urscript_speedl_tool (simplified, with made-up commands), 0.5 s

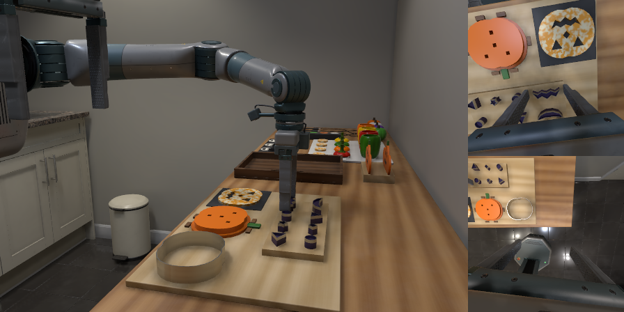R -231 49 542, 0 100 0, -40 0 -92, 128. L 124 304 892, 0 100 0, 26 0 97, 90. Base. Camera 352, 0 22 98, 100 1 0

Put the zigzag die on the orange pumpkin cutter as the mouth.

right: speedl(in_tool([0.000, 0.000, 0.000, 0.00, 0.00, 0.00]), a=5)
right: rq_move(0)
left: speedl(in_tool([0.000, -0.001, 0.007, 0.00, 0.00, 0.00]), a=5)
left: rq_move(155)
set_base([0.000, 0.000, 0.000])
